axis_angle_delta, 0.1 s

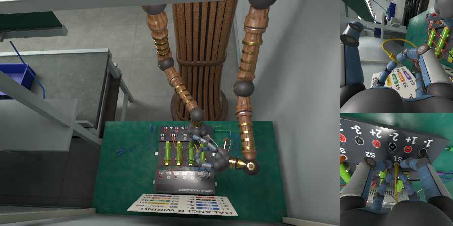R 524 -39 67, 19 0 -98, 57 82 11, 36, tips 0 -29 179, 29 0 179, 0 27 178, -27 0 178. L 694 -47 325, -25 -94 -22, -78 33 -53, 5, tips 0 15 161, 115 0 177, 0 -9 159, -116 0 177. Base. Camera 934 -63 1466, -39 -11 -92, -4 99 -10

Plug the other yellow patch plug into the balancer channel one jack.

right position: -0.2 0.0 2.1; gripper: 4.3; thumb: 0.0 -0.3 0.0; index: 0.3 0.0 0.0; middle: 0.0 0.5 0.1; ring: -0.5 0.0 0.1
left position: 0.0 0.0 0.0; gripper: 0.0; thumb: 0.0 -1.1 -0.8; index: 0.1 0.0 0.0; middle: -0.1 1.4 -1.1; ring: 0.0 0.0 -0.1
base: 0.0 0.0 0.0
